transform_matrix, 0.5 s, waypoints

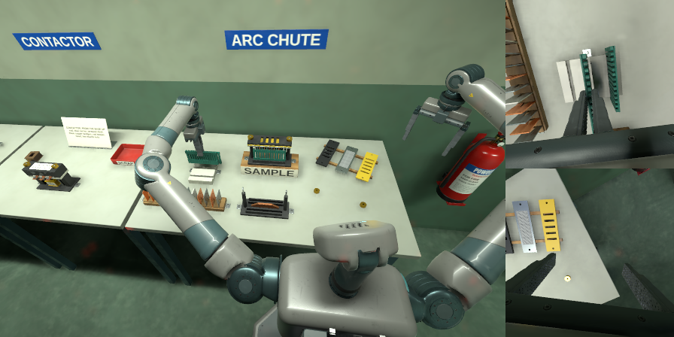R 602 -359 278, 0 0 -100, -58 -81 0, 128. L 636 554 139, 0 0 -100, 100 0 0, 10. Base. Camera -168 156 923, 67 13 -73, 13 -99 -6
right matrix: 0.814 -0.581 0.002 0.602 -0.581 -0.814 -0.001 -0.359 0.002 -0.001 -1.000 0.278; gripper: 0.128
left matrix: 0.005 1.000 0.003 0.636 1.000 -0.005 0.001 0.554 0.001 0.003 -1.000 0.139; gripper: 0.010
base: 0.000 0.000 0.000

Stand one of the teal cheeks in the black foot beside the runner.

right matrix: 0.814 -0.581 0.002 0.602 -0.581 -0.814 0.000 -0.360 0.002 -0.001 -1.000 0.278
left matrix: 0.004 1.000 0.002 0.533 1.000 -0.004 0.002 0.405 0.002 0.002 -1.000 0.210; gripper: 0.007
